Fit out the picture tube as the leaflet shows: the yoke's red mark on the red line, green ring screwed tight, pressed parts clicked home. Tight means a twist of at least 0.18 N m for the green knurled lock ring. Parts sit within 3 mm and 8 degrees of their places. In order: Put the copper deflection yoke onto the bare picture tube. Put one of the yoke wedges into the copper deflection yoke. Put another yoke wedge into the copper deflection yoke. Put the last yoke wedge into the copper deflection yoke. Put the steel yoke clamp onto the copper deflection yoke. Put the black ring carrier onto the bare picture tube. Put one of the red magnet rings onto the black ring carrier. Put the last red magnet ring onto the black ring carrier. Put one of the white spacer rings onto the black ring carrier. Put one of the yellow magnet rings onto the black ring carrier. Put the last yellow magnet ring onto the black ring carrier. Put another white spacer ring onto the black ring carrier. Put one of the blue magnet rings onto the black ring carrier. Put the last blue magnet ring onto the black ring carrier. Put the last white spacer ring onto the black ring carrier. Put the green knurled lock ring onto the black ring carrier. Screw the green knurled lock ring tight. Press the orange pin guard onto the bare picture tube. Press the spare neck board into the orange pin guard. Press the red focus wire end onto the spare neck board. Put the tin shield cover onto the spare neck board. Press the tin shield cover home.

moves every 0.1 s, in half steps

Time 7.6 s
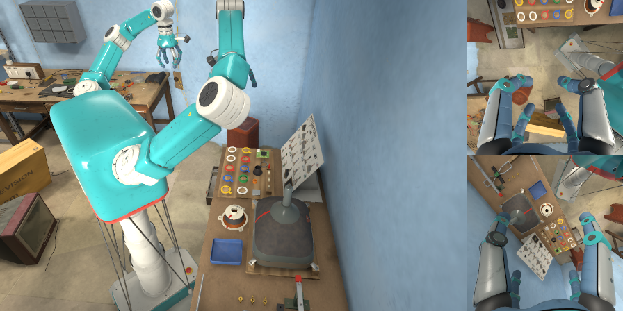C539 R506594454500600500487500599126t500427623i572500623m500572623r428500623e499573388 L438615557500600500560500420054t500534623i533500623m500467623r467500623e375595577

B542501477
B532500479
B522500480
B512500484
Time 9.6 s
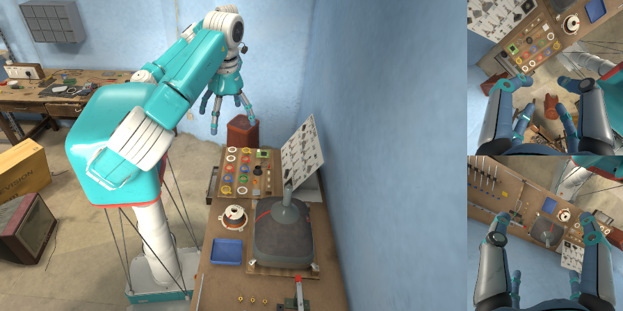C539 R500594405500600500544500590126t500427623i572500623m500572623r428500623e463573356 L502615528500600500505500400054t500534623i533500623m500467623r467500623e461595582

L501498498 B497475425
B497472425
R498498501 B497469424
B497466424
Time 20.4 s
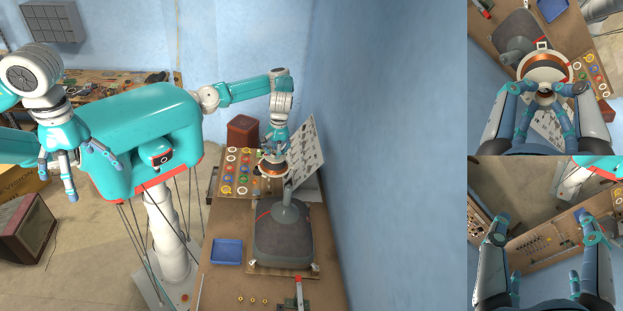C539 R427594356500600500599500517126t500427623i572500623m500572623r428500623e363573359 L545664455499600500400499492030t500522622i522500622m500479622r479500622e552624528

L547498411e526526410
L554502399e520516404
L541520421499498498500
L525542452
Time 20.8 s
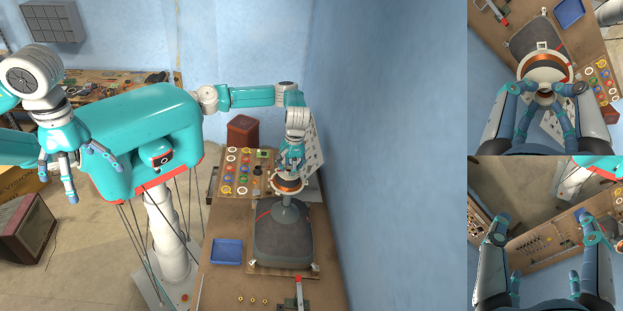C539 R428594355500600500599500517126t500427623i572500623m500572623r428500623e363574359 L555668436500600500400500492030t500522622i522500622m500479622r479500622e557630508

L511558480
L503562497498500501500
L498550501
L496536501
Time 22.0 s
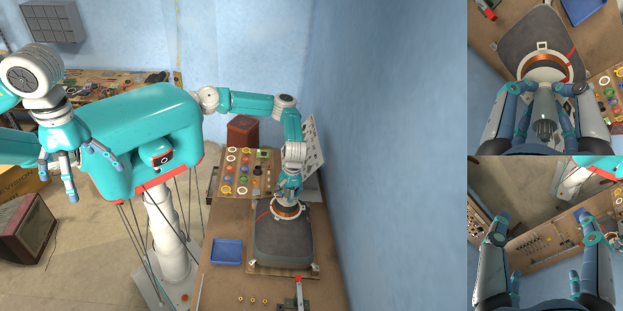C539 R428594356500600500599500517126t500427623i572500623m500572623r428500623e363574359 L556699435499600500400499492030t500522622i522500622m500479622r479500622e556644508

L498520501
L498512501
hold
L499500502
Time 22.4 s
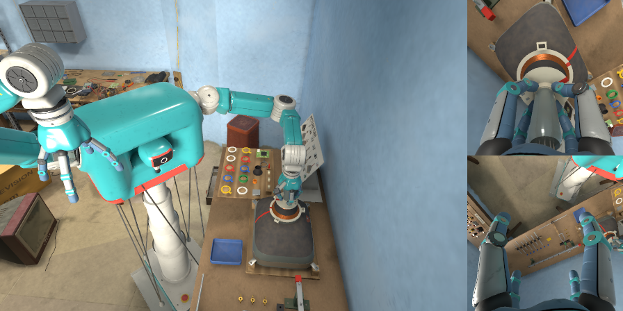C539 R427594356500600500599500517126t500427623i572500623m500572623r428500623e363574359 L556702435499600499400499492030t500522622i522500622m500479622r479500622e556646508

hold
hold
L500496500
hold
hold
L499496502
hold
L498496501
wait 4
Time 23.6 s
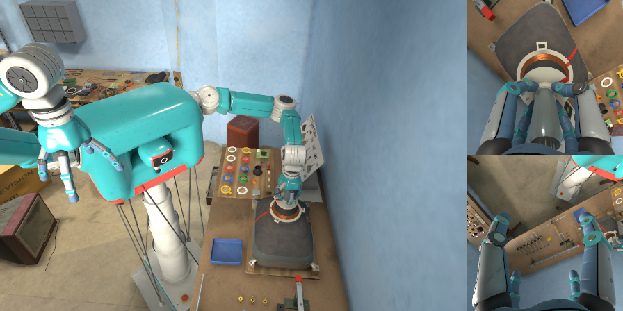C539 R427594356500600500599500517126t500427623i572500623m500572623r428500623e363574359 L556702434499600500400499492030t500522622i522500622m500479622r479500622e556646507

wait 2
Lt500480490i471499483m500528483r528499483
Lt500492497i488500495m500512495r512500495
Lt500501500i501500500m500499500r499500500
L499498502t500502500i502500500m500498500r498500500
Lt500502500i502500500m500498500r498500500
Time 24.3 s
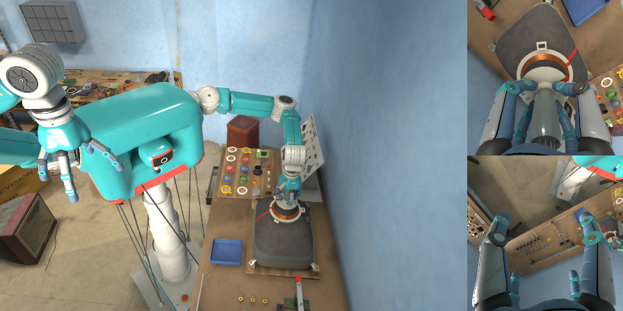C539 R427594356500600500599500517126t500427623i572500623m500572623r428500623e363574359 L556702434499600499400499492034t500524622i524500623m500477622r477500622e556646507

hold
L499496502t500502500i502500500m500498500r498500500
L499474502500498500500t500508500i507500500m500492500r492500500
L501446502499496498500m500491501r491500501
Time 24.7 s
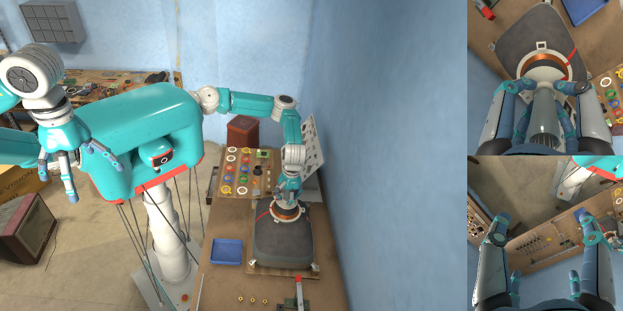C539 R428594356500600500599500517126t500427623i572500623m500572623r428500623e363574359 L556700435499600499400499491039t500527623i527500623m500474622r475500622e556645508

L501412502499490498500i506500501
L498390507499486498500
L495408543499482498500i502500500r498500500
L490452587501480498500t500498501i497500500m500503500r503500500
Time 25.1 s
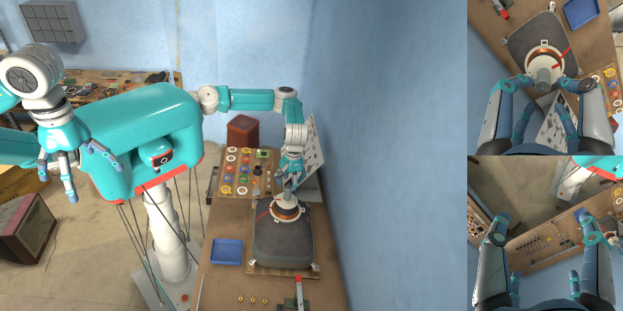C539 R427594355500600500599500517126t500427623i572500623m500572623r428500623e363574359 L555680438501600499402501481052t500533622i533500623m500467623r468500623e556635511

L485506609501482498500t500490501i494500500m500511500r510500500
L483550608499482498500t500497500i496500499m500504499r503500499
L484580597499482498500t500489496i483500494m500517494r516500494
L485594587499482498500t500495500i495500500m500505500r505500500
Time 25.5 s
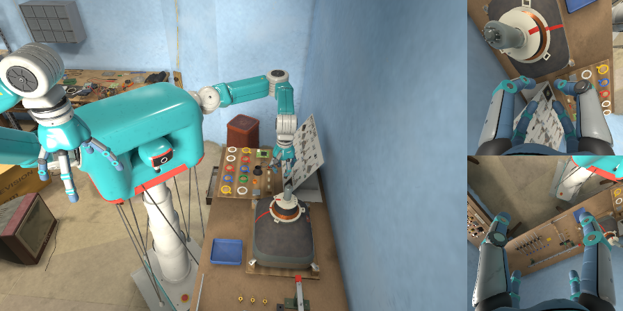C539 R427594356500600500599500517126t500427623i572500623m500572623r428500623e363574359 L552689461503600499406503467038t500526622i526500622m500475622r474500622e550628534

L487598584499482498500t500497501m500502501r502500501
L485598585499482498500t500500502i501500503m500498503r498500503
L484600583499482498500t500491496i487500495m500513495r512500495
L484600583499482498500t500499500i499500500m500500501r500500501
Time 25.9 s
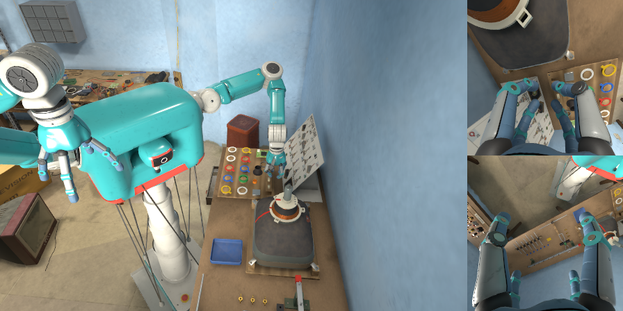C539 R427594356500600500599500517126t500427623i572500623m500572623r428500623e363574359 L549712479505600500411504454028t500521623i521500623m500480622r479500622e545625544

L487600584497484497500m500498501r499500501
L486598582497484497500
L487598578499482498500m500496501
L492596570499482498500
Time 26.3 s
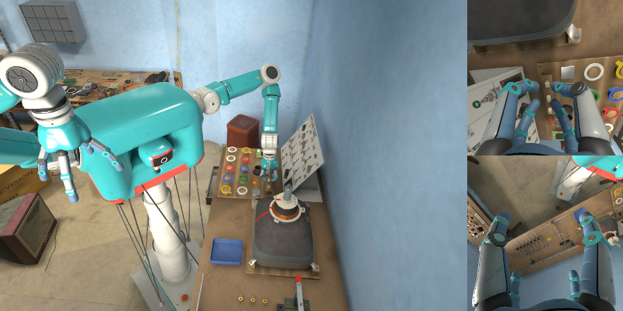C539 R427594356500600500599500517126t500427623i572500623m500572623r428500623e363574359 L547735498506600499418505443030t500522623i521500623m500478623r479500623e542630549

L504580547499486498500
L512562522499490498500
L510532506
L504508501
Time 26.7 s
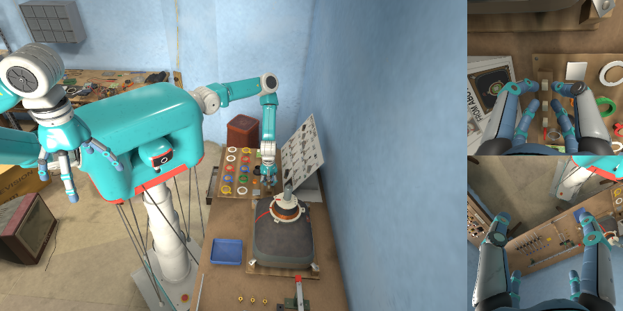C539 R427594356500600500599500517126t500427623i572500623m500572623r428500623e363574359 L548749504508600499423505436031t500522623i522500623m500478623r478500623e541639551

hold
hold
hold
hold
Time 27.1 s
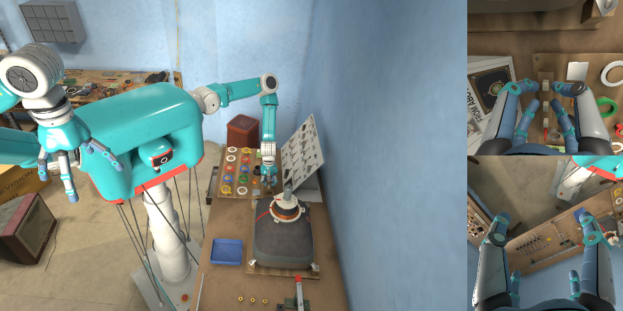C539 R427594356500600500599500517126t500427623i572500623m500572623r428500623e363574359 L548749504508600499423506437031t500522623i522500623m500478623r478500623e541640551

hold
L501498498
hold
L500498500
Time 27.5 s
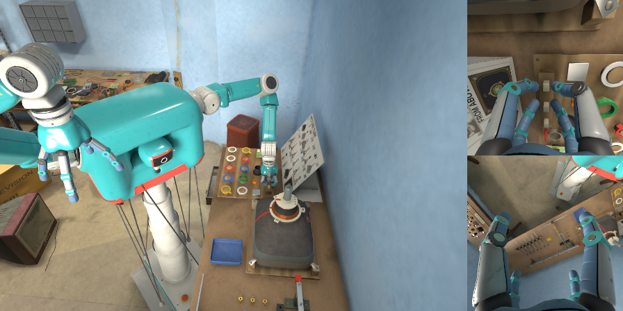C539 R427594356500600500599500517126t500427623i572500623m500572623r428500623e363574359 L549749504508600499423506437031t500522623i522500623m500478623r478500623e541640551

hold
hold
L501514502
L501532504500504500500
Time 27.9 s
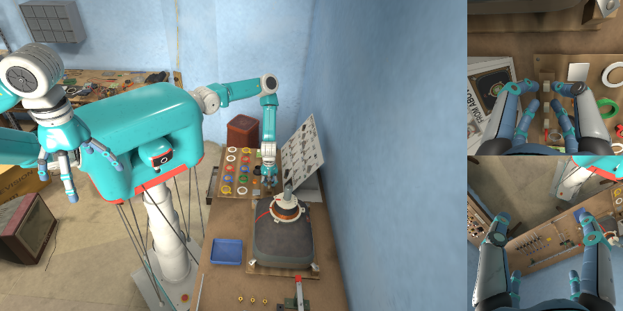C539 R427594356500600500599500517126t500427623i572500623m500572623r428500623e363574359 L549750504508600499423506437031t500522623i522500623m500478623r478500623e541641551

L499534504
L501526502
L500514500
Le505498495
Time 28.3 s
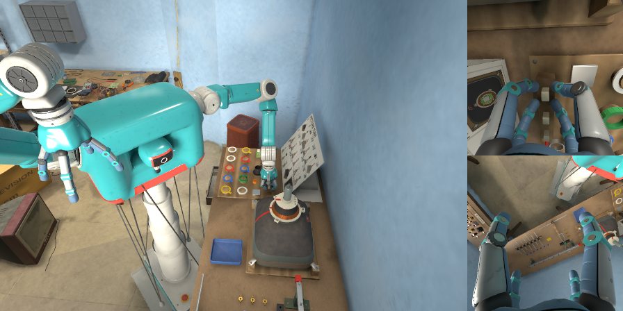C539 R427594356500600500599500517126t500427623i572500623m500572623r428500623e363574359 L549757504508600499422506438031t500522623i522500623m500478623r478500623e540647550

hold
Lt500496500i497500500m500505500r504500500
Lt500495500i496500500r505500500
Lt500495500m500505500r505500500
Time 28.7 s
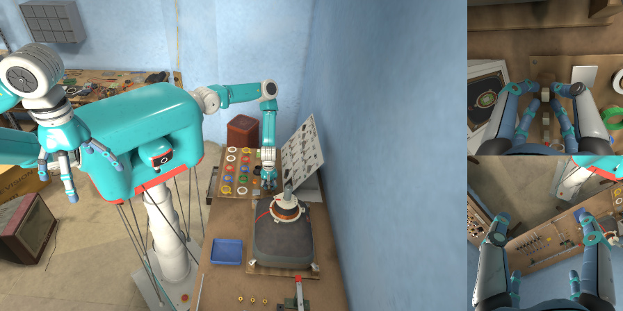C539 R427594356500600500599500517126t500427623i572500623m500572623r428500623e363574359 L549756504508600499422505438025t500519623i520500623m500480623r480500623e541646549

Lt500495500i496500500m500505500r505500500
Lt500497500i496500500
Lt500498499i497500499m500504498r504500498
Lt500495497i493500497m500509496r508500496
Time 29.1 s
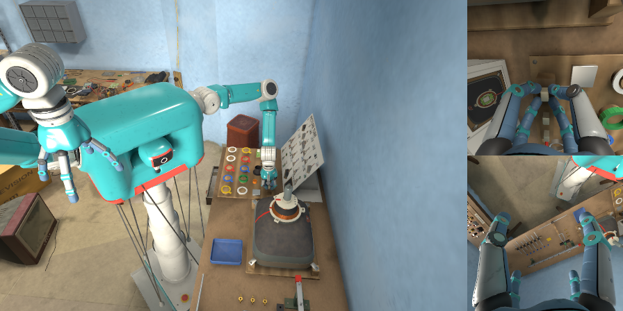C539 R427594356500600500599500517126t500427623i572500623m500572623r428500623e363574359 L549756504508600499422506438018t500515623i517500623m500484624r484500624e541646549

Lt500494497i492500496m500510495r510500495
Li492500496
Li492500496
hold
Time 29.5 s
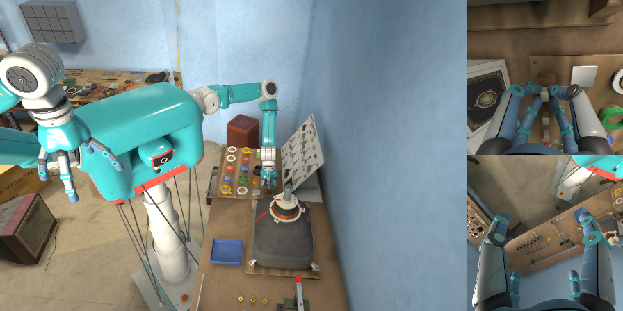C539 R427594356500600500599500517126t500427623i572500623m500572623r428500623e363574359 L549756504508600499422506438015t500514622i516500622m500486623r485500623e541646549

Li492500496r509500496
Li491500496m500509496
L500494500t500495497r510500495
L500478500
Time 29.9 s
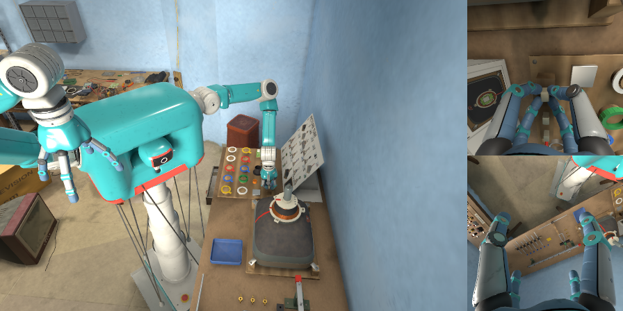C539 R427594356500600500599500517126t500427623i572500623m500572623r428500623e363574359 L549756504508600499422506438014t500514622i516500622m500486622r485500623e541646549

L500458500t500494497m500509495
L496440501500494500500i490500495m500510495r511500495
L489428497500488500500
L477418475502480499500
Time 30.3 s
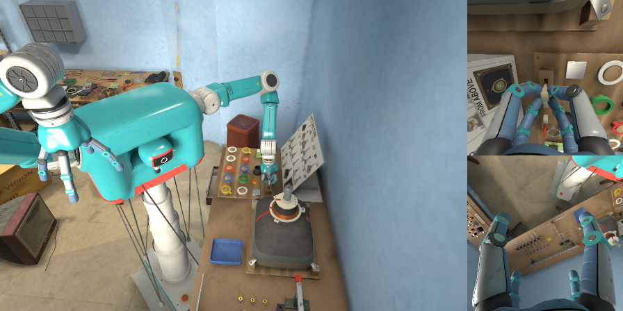C539 R427594356500600500599500517126t500427623i572500623m500572623r428500623e363574359 L548744504508600500425506435014t500513622i516500622m500486622r485500622e541635550

L466412449502474499500r512500494
L458416426502472499500i489500495m500510495
L454428413502472499500t500494497
L454432404502472499500m500511495
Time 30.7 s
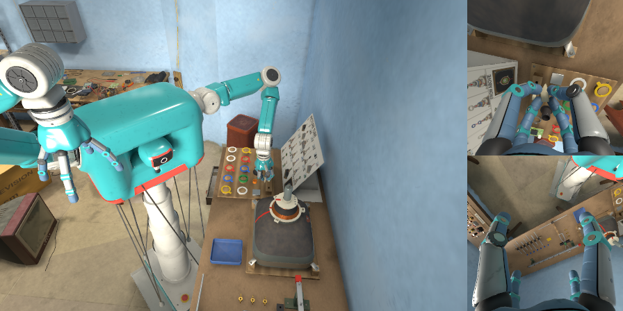C539 R427594356500600500599500517126t500427623i572500623m500572623r428500623e363574359 L539727489508600503440507421014t500513622i516500622m500486622r485500622e544633547

L455434406501474498500
L452432405501474498500
L454432404501472498500
L458436402501472498500
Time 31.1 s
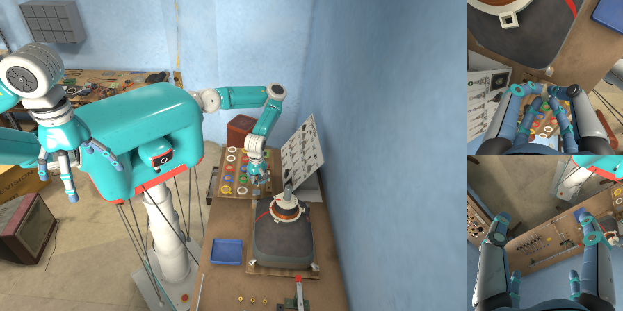C539 R427594356500600500599500517126t500427623i572500623m500572623r428500623e363574359 L529712468509599505457509410014t500513622i515500622m500486622r485500622e550648532

L463440398503472497500e527544367
L474450393503470497500e525504357
L488458385501470498500e517468359
L504470381501472498500e506464374
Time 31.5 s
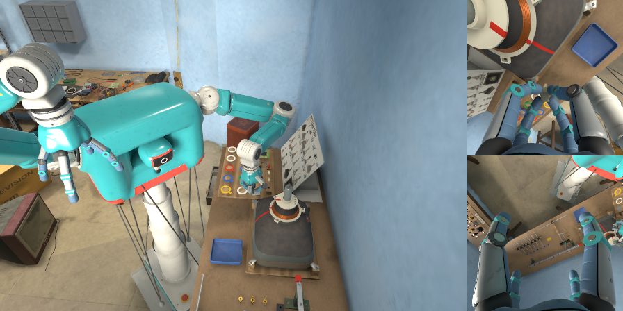C539 R427594356500600500599500517126t500427623i572500623m500572623r428500623e363574359 L523701444509599510478511403014t500513622i515500622m500486622r485500622e555650501

L521482385501472498500e494472390
L553496403501470496500e493476425
L582508427500470494500e495482458
L586516457499476496500e495500483
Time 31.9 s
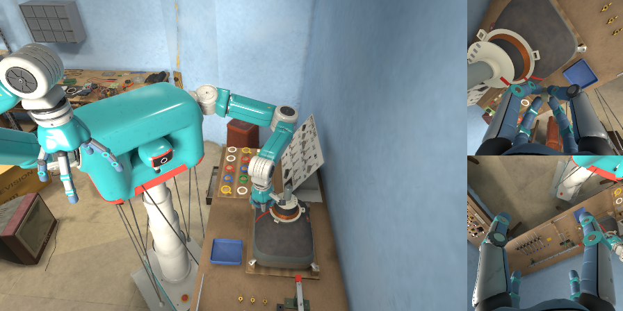C539 R427594356500600500599500517126t500427623i572500623m500572623r428500623e363574359 L534700422509599514501514401014t500513622i515500622m500486622r485500622e554645483

L573520479499484498500e498508499
L546528494499490498500e498510501
L518530499
L506518500
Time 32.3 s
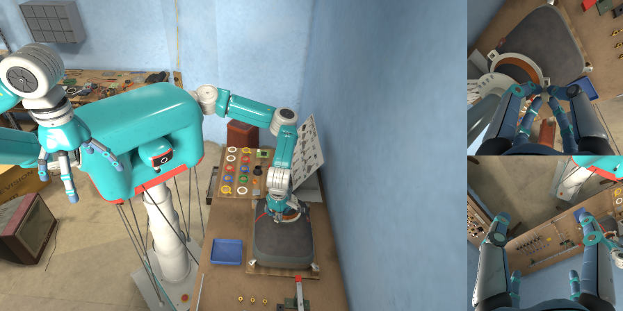C539 R427594356500600500599500517126t500427623i572500623m500572623r428500623e363574359 L545706419509599514509514401014t500513622i515500622m500486622r485500622e553647482

hold
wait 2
L499496502
Li489501495m500510495r513501494
L499500502
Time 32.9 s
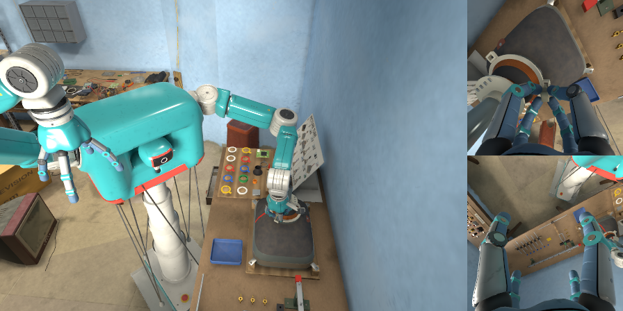C539 R427594356500600500599500517126t500427623i572500623m500572623r428500623e363573359 L545707419509599514509513401014t500513622i515500622m500486622r485500622e553647483

L497504503
L494504502i489501495r513501494
L496502501i489501495r513501494
L499502502i489501495r513501494
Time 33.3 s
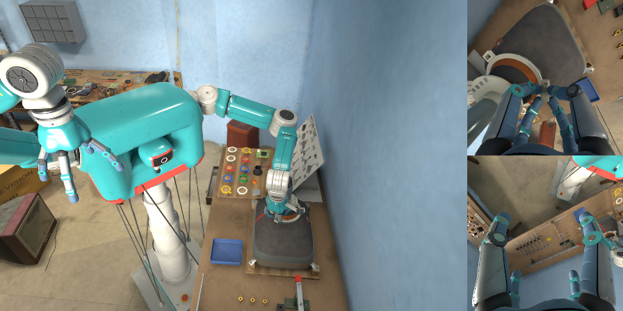C539 R427594356500600500599500517126t500427623i572500623m500572623r428500623e363573359 L545708419509599514509513401014t500513622i516500622m500486622r486500623e553648483

L501502502i489501494r513501493
L501504502i489501494r513501493
L499506502i489501494r513501493
L499508502i489501495r512501494
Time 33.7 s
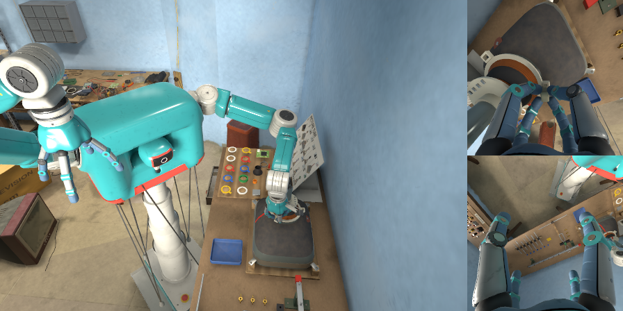C539 R427594356500600500599500517126t500427623i572500623m500572623r428500623e363573359 L545710419509599514509513401014t500513622i515500622m500486622r486500623e553649483

L501508502i489501495r512501494
L501508502i489501495r512501493
L499508502i489502495r513502494
L499508502i489502495r513502493
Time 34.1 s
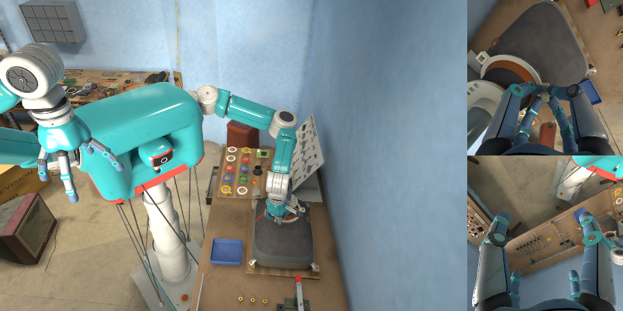C539 R427594356500600500599500517126t500427623i572500623m500572623r428500623e363573359 L545712419509599514509513401014t500513622i516500622m500486622r486500622e553650483

L501508502i489502495r513502494
L501506502i489502494r513502493
Li489502494r513502493
Li489502495r513502493
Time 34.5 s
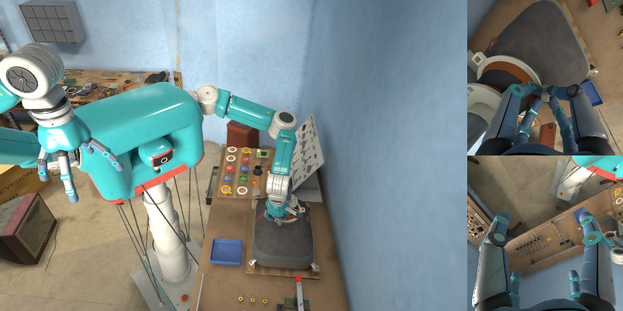C539 R427594356500600500599500517126t500427623i572500623m500572623r428500623e363573359 L545714420509599514509513401014t500513622i516500622m500486622r486500622e552651483

L498498501i489502495r513502494
Li489502495r513502494
Li488502495r513502494
Lt500496498i491501496m500508496r510501495
Lt500499500i497500499m500503499r503500499
Lt500501500i501500500m500499500r499500500
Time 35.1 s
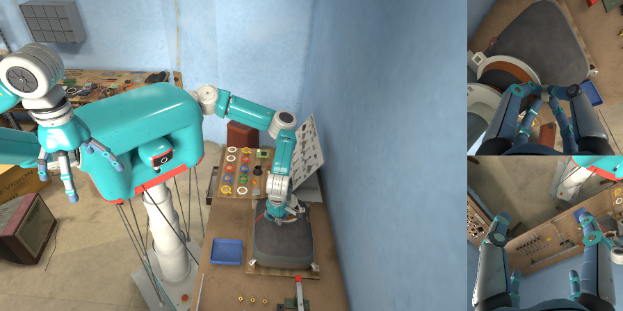C539 R427594356500600500599500517126t500427623i572500623m500572623r428500623e363573359 L545714420509599514509513401014t500513622i516500622m500486622r486500623e552651483

Lt500502500i502500500m500498500r498500500
Lt500502500i502500500m500498500r498500500
hold
Lt500501500
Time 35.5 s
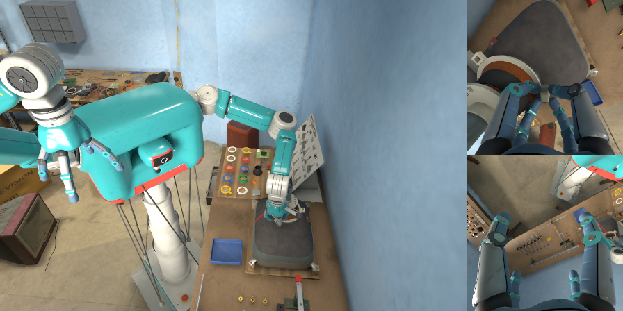C539 R427594356500600500599500517126t500427623i572500623m500572623r428500623e363573359 L545714420509599514509513401019t500516622i518500622m500483623r483500623e552651483

hold
L499494502t500503500i501500500m500497500r497500500
L498474501t500505500i503500500m500495500r495500500
L493452498t500505501i503500501m500495500r495500500
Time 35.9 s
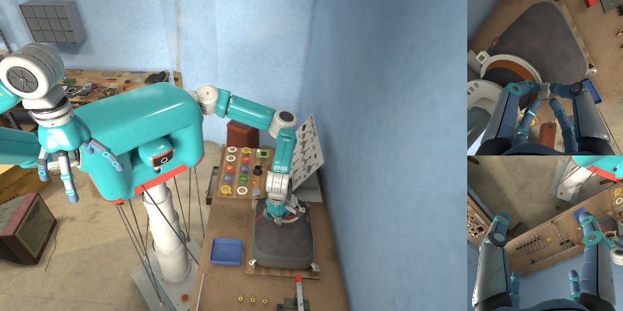C539 R428594356500600500599500517126t500427623i572500623m500572623r428500623e363573359 L545711419509599514509513401025t500519622i520500622m500481623r480500623e553650483

L476446502500504500500t500504501i503500501
L453450510499510502500
L424456524500516506500
L406464543500522508500t500501500i501500500m500499500r499500500
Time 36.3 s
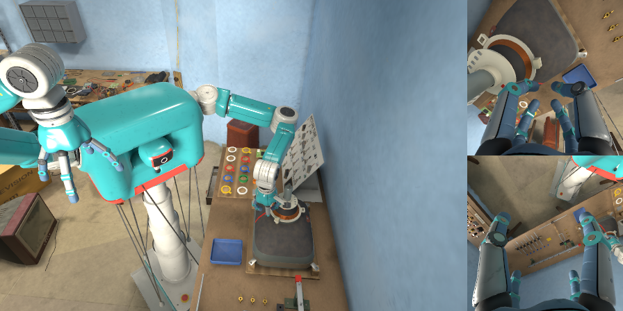C539 R427594356500600500599500517126t500427623i572500623m500572623r428500623e363573359 L532701423507599513499513401030t500522623i522500623m500478623r478500623e554646484

L423480576498526509500
L449496604498526509500
L478512620498526509500
L502522619498526509500
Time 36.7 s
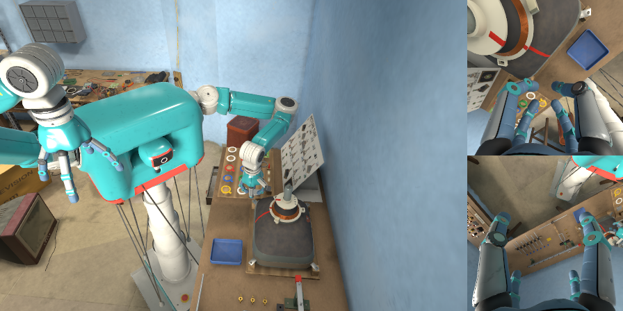C539 R427594356500600500599500517126t500427623i572500623m500572623r428500623e363573359 L523702446504599510478510403032t500523623i522500623m500478623r477500623e556644500

L534536605498526509500
L562550587498526509500
L568556586496526509500
L561556591496526507500
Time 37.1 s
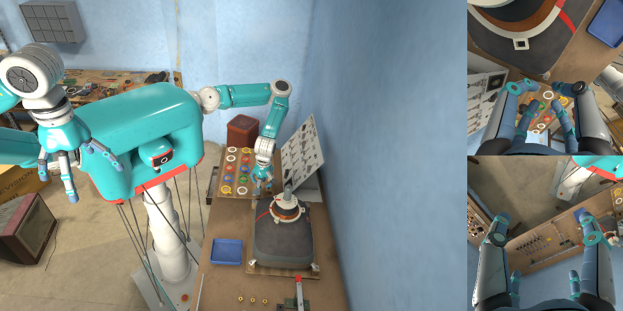C539 R428594356500600500599500517126t500427623i572500623m500572623r428500623e363573359 L535713466499600507459506409032t500523623i522500623m500477623r477500623e553638527

L543556602497526505500
L528554608497524505500
L523556610496524507500
L520558608496524507500
